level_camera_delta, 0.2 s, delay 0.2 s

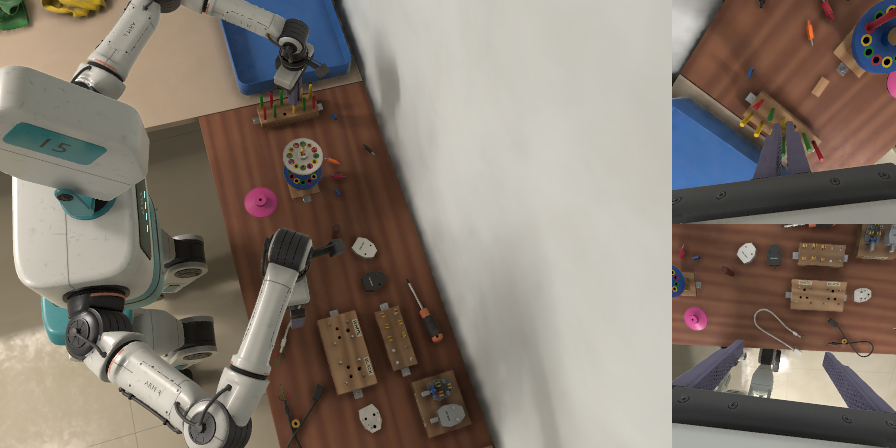R -16 1203 315, 0 100 0, 19 0 -98, 128. L -25 1410 898, 0 100 0, -43 0 -90, 8. Base. Camera 1514, 6 93 36, 100 -6 0

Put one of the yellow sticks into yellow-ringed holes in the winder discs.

R500500500 L500489500500500500492 B500500500
